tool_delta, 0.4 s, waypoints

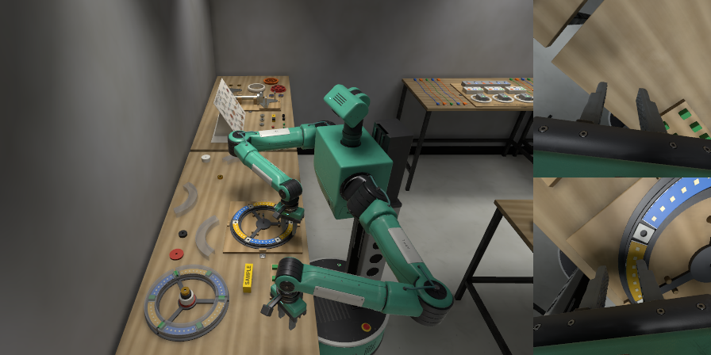R 84 1035 1077, 0 100 -1, -90 0 44, 37. L 53 975 626, -1 100 0, -60 0 80, 39. Base. Camera 1104, 0 58 82, 100 1 0

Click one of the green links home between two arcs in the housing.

R642431510500499450500 L501499501 B500500500
